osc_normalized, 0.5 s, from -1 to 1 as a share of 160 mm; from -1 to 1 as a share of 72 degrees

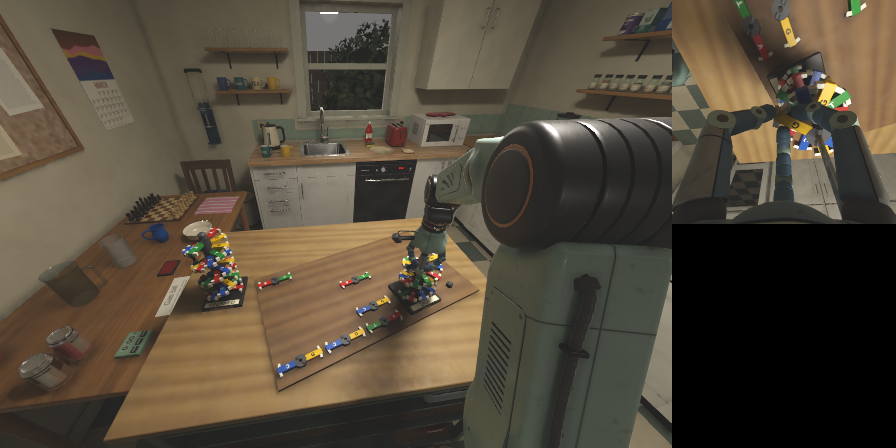R 372 -254 1090, 0 0 -100, 59 -81 0, 22, tips 0 -19 145, 17 9 144, -17 9 144. Base. Head -25 35. Camera 50 173 1573, 75 -35 -57, -42 -91 0

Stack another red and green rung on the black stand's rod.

[0.000, 0.007, 0.084, 0.000, 0.000, 0.000, 0.54, 0.000, -0.021, 0.010, 0.020, 0.011, 0.009, -0.018, 0.011, 0.010, 0.000, 0.000, 0.000, 0.000, 0.000]
